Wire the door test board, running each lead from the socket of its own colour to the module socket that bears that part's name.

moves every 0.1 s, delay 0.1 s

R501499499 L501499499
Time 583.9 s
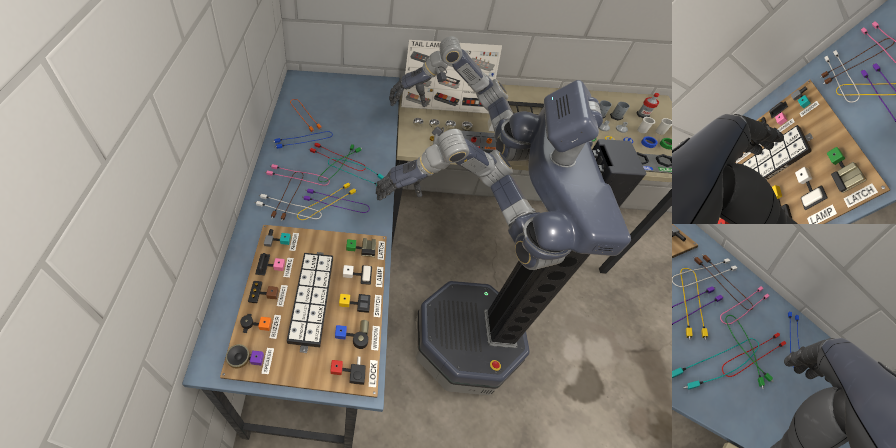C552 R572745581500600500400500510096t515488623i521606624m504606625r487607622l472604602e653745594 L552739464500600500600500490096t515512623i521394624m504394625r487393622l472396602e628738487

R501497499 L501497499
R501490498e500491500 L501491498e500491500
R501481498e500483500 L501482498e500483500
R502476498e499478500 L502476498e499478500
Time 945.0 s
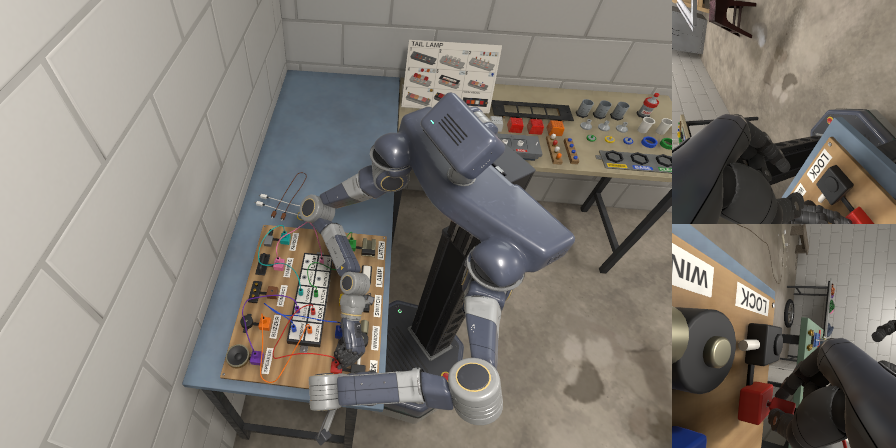C552 R507810361441568456558497418001t514536623i516559626m507545563r490543556l478542551e490773475 L519782335488584553404476517012t515472624i515433625m506457574r490459566l479461560e571706310

Rt500497500i499502500
Rt500497500i499503500
hold
Rt501499500m500500501
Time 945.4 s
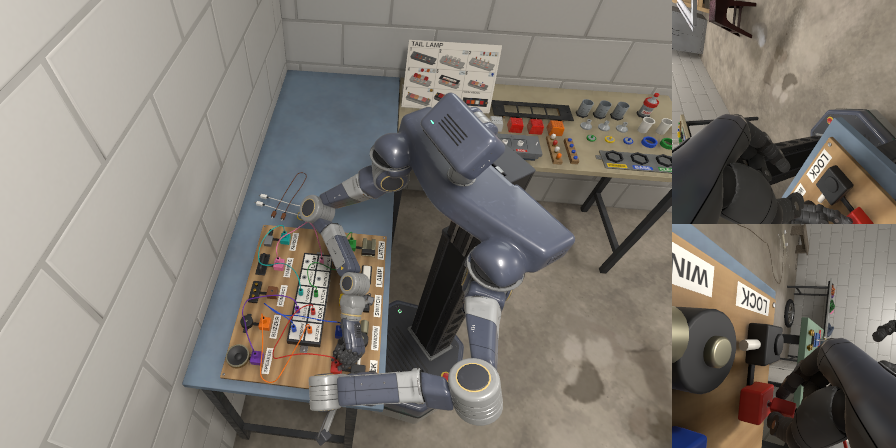C552 R506810361441568456558498418006t514532624i515562626m507545563r490543556l478542551e490773475 L519782335489584553404476517012t515472624i515433625m506457574r490459566l479461560e571706310

Ri500501499m500500502r500500503l501498503
Rt500499500i500500499m500499507r500498506l501498506
Rm500499505r501496505l500499504
Rt500499501m499499507r500498505l500500502
Rm499500505r500501503l500500502
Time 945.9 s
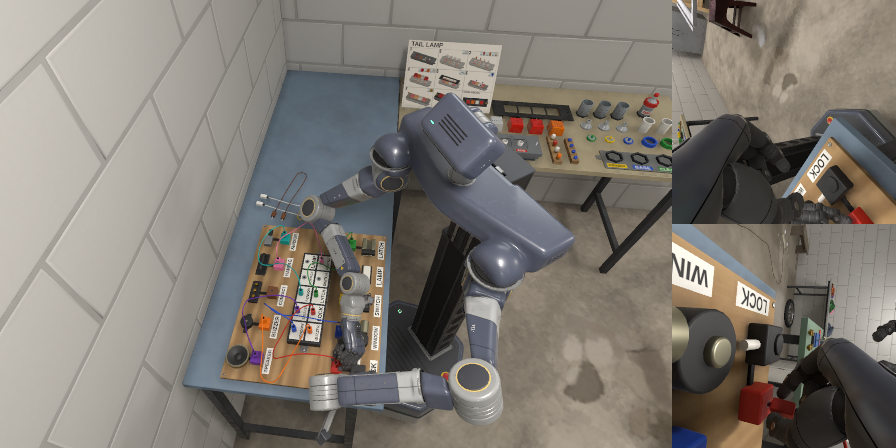C552 R506810361441568456558497418007t515532624i515564625m507544567r490542560l479540555e490773475 L519782335489584553404476517012t515472624i515433625m506457574r490459566l479461560e571706310

Rm500500505r500501503
R500496501m500500502r500500502
R500490500m500500502l500500502
R499486499r500499501
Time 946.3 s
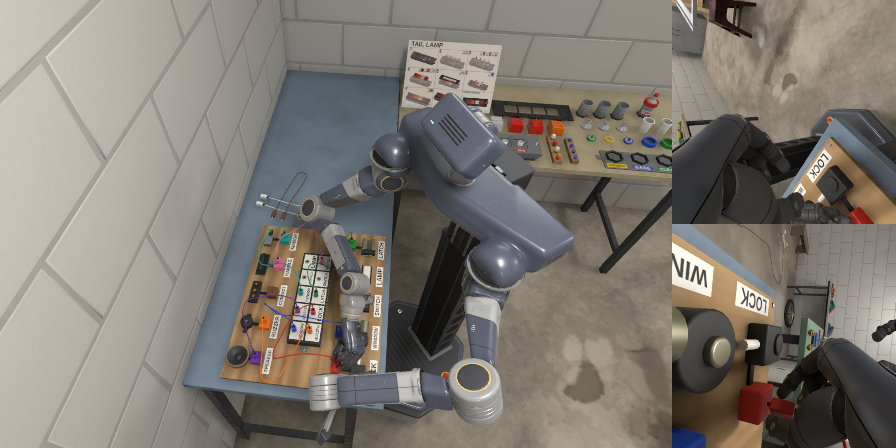C552 R506810361441568456558497418008t515531625i515564625m506543573r490541565l478540558e489773475 L519782335489584553404476517012t515472624i515433625m506457574r490459566l479461560e571706310

R499484499
R500488500r500500501l501500501
hold
hold
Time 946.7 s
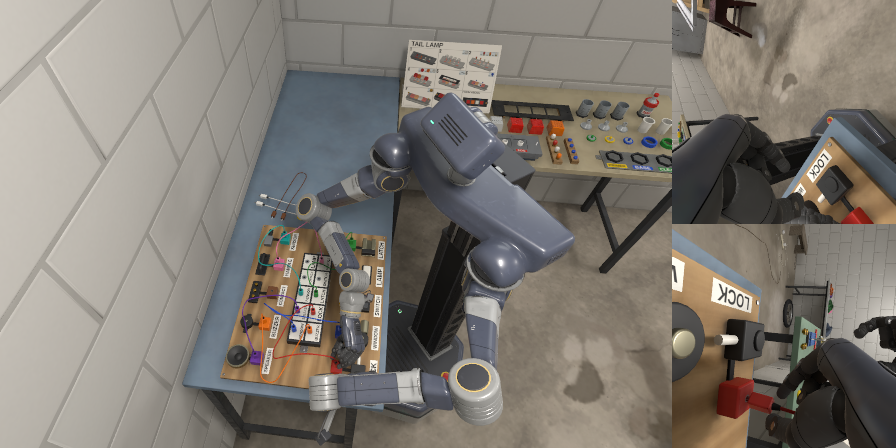C552 R506804360441568456558497418008t515531625i515564625m506543574r490540566l478539559e487770473 L519782335489584553404476517012t515472624i515433625m506457574r490459566l479461560e571706310

R500499501
hold
Rt500506500i500495500
R499500501
Ri501495500
Rt500502499
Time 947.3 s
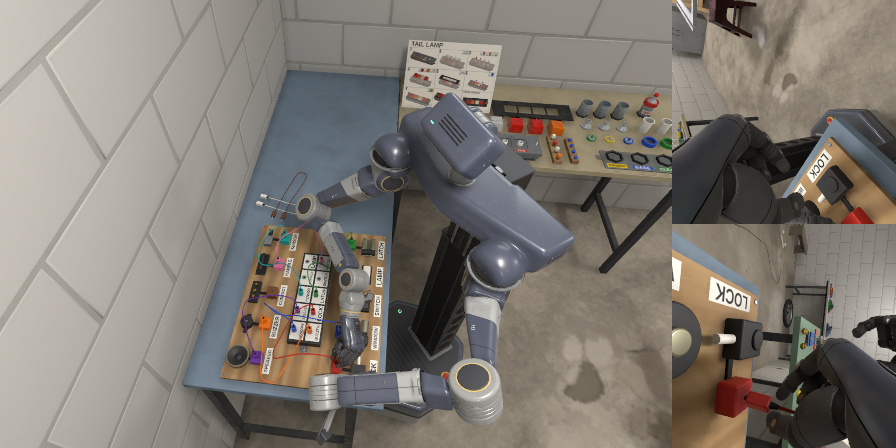C552 R505804360441568456558497418002t515535625i515560626m506543574r490540566l479539560e486769473 L519782335489584553404476517012t515472624i515433625m506457574r490459566l479461560e571706310

Rt501508498i501492498m500500499r500500499l500500499
Rt500502499i500497499m500500499r500500499l500499500
Rt501508497i501492497m500500498r500500498l500500499
Rt501514495i502486495m500500497r500500497l500500497
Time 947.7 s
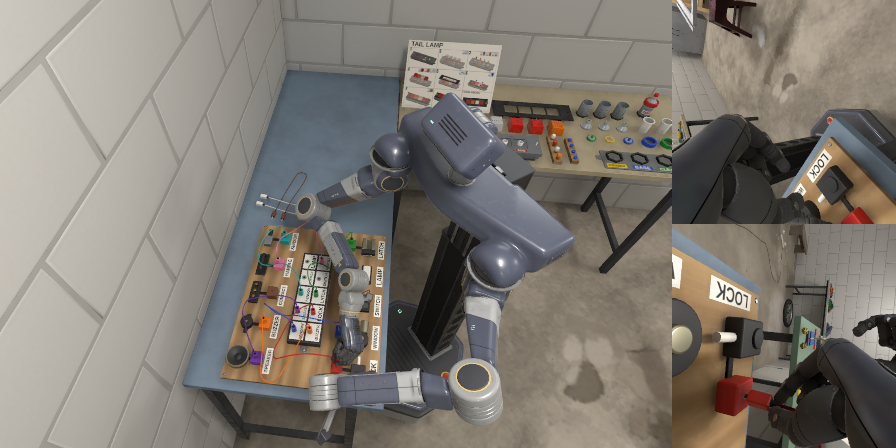C552 R505804360441568456558498418000t515539624i516556625m506543574r490540566l479539559e486769473 L519782335489584553404476517012t515472624i515433625m506457574r490459566l479461560e571706310

R500500501t502517493i503483493m500500497l501500497
R500502501t502516494m500500497r500500497l501501497
R500505501m500500497r500500497l501501498
R501507502m500500497l500500498
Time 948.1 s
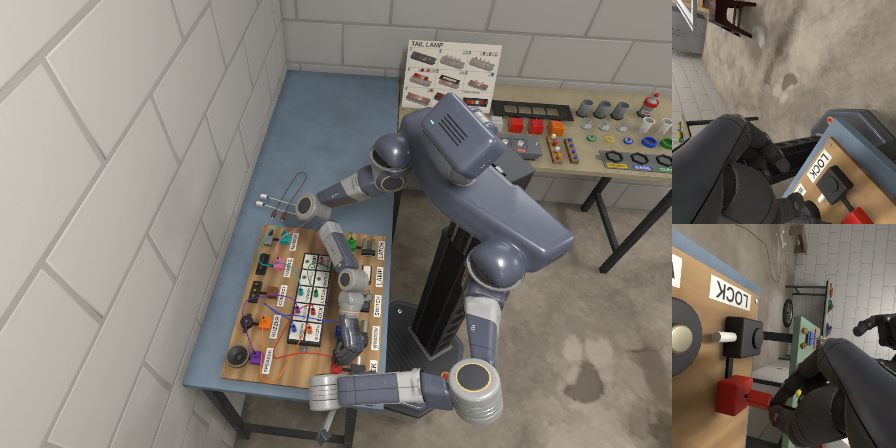C552 R505804360441567456558497418000t515540623i516555625m506544571r490540562l479539556e487769473 L519782335488584553404476517012t515472624i515433625m506457574r490459566l479461560e571706310

R500510502m500500497r500500497l500500498
R499512502t503516494m500500497l500500498
R498513503
R498512503m500500497r500501498l500501498
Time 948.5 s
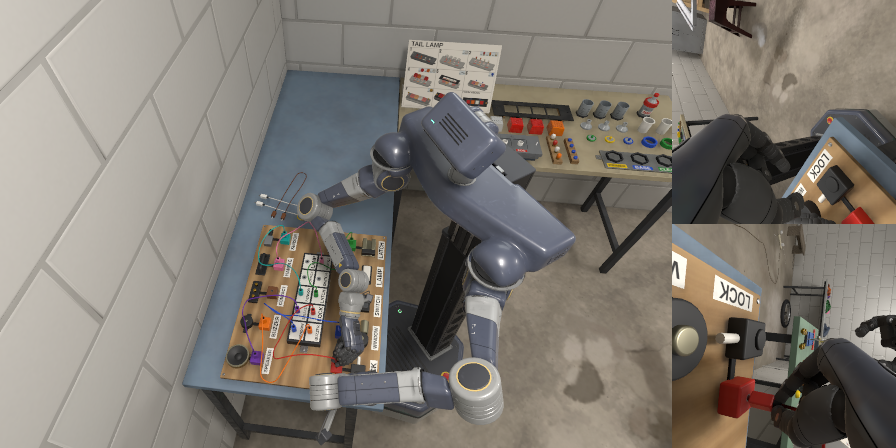C552 R505806360441567455558497419000t513540623i516556625m506544567r490540559l479540554e488771474 L520782335488584553404476517012t515472624i515433625m506457574r490459566l479461560e571706310

R498512503
hold
Rm500501498r499501499l500501499 L500500500
hold
